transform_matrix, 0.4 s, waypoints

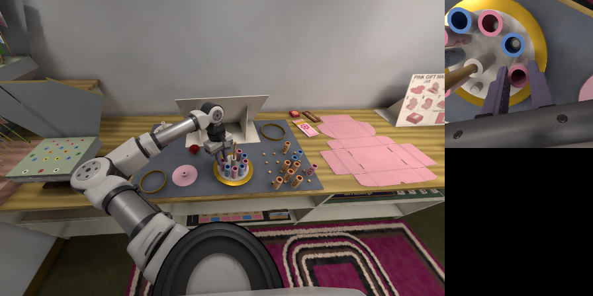R 634 -25 98, -21 -15 -97, -60 80 0, 23. Base. Head -3 48. Camera 249 -4 612, 67 -3 -74, -5 -100 0
matrix: -0.773 -0.598 -0.210 0.634 -0.579 0.801 -0.151 -0.025 0.259 0.005 -0.966 0.098; gripper: 0.023
base: 0.000 0.000 0.000
head: -0.052 0.838

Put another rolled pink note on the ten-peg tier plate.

matrix: -0.775 -0.598 -0.202 0.634 -0.578 0.801 -0.153 -0.025 0.254 -0.002 -0.967 0.089; gripper: 0.038
